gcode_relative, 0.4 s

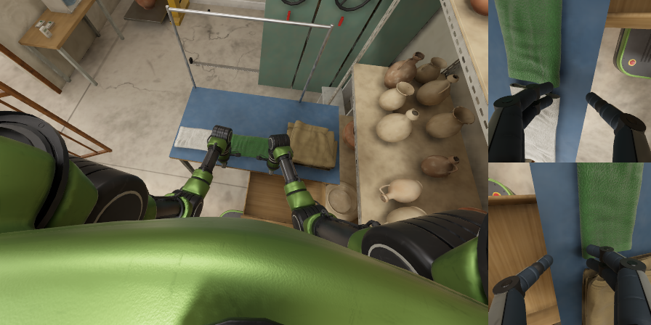R 454 -82 872, 27 0 -96, 96 0 27, 50, tips 0 -34 146, 12 33 147, -12 33 147. L 454 164 872, 27 0 -96, -96 0 -27, 49, tips 0 34 146, 12 -33 147, -12 -33 146. Base. Camera 93 8 1800, 35 6 -94, 16 -99 0

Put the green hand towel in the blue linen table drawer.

T1 G91 G1 X-0.7 Y0.0 Z0.4 A0.0 B0.0 C0.0 S50.2
T2 G91 G1 X-0.7 Y0.0 Z0.3 A0.0 B0.0 C0.0 S49.6
M100 (base) 55.9 -13.1 0.0
